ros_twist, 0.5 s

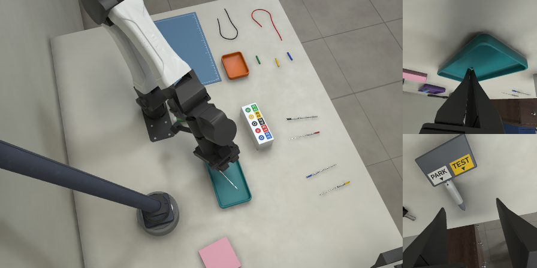R 398 -297 127, 2 5 -100, 1 100 5, 75. L 171 71 35, 24 -53 -81, 91 42 0, 3. Camera 42 -234 918, 12 41 -90, 96 -29 0

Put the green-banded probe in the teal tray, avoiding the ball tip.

right_twist: {linear: {x: 0.000, y: 0.000, z: 0.000}, angular: {x: 0.00, y: 0.00, z: 0.00}}
right_gripper: {position: 0.075}
left_twist: {linear: {x: 0.006, y: 0.006, z: -0.033}, angular: {x: 0.03, y: 0.01, z: 0.01}}
left_gripper: {position: 0.000}
